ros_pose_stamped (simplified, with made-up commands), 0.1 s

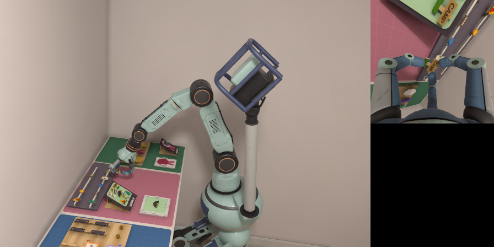R 487 -77 89, 40 -6 -92, 87 -30 40, 32, tips 0 -25 132, 20 12 132, -20 12 133. Base. Camera 495 1226 1004, -22 -88 -43, -98 19 11
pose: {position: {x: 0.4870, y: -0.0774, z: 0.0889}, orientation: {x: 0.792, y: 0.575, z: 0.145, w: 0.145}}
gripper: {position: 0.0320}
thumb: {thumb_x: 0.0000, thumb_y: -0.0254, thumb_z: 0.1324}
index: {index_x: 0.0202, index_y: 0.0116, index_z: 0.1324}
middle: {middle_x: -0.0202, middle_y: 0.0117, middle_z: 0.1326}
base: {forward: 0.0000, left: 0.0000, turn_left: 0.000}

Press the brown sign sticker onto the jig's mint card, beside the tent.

pose: {position: {x: 0.4475, y: -0.0410, z: 0.0908}, orientation: {x: 0.796, y: 0.575, z: 0.144, w: 0.124}}
gripper: {position: 0.0171}
thumb: {thumb_x: 0.0000, thumb_y: -0.0240, thumb_z: 0.1314}
index: {index_x: 0.0182, index_y: 0.0107, index_z: 0.1314}
middle: {middle_x: -0.0184, middle_y: 0.0105, middle_z: 0.1314}
base: {forward: 0.0000, left: -0.0002, turn_left: 0.000}
